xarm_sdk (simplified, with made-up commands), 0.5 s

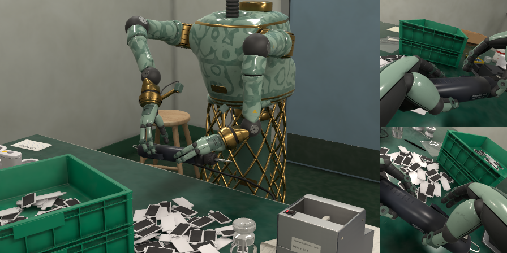R 475 45 132, -13 32 -94, 98 19 -7, 63, tips 13 1 105, 18 77 105, 3 77 105. L 458 110 113, 17 -85 -50, -98 -17 -5, 30, tips 11 -17 104, 16 -61 105, 2 -59 105. Camera 1559 1006 617, -75 -59 -29, -62 79 -1
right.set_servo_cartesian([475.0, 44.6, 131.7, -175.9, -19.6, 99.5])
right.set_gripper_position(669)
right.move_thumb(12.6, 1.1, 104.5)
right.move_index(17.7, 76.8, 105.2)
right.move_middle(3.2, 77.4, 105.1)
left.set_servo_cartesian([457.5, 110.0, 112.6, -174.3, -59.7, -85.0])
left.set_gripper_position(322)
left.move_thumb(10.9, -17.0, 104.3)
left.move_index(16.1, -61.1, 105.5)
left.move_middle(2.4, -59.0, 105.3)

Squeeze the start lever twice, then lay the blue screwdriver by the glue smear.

right.set_servo_cartesian([461.1, -39.5, 174.4, -175.8, -19.6, 99.5])
right.move_thumb(12.8, 0.9, 104.7)
right.move_index(17.6, 76.9, 105.1)
right.move_middle(3.2, 77.2, 105.1)
left.set_servo_cartesian([456.0, 60.4, 86.6, -171.0, -60.8, -82.6])
left.set_gripper_position(168)
left.move_thumb(16.5, -52.0, 90.5)
left.move_index(17.0, -36.2, 96.4)
left.move_middle(3.5, -46.1, 100.2)
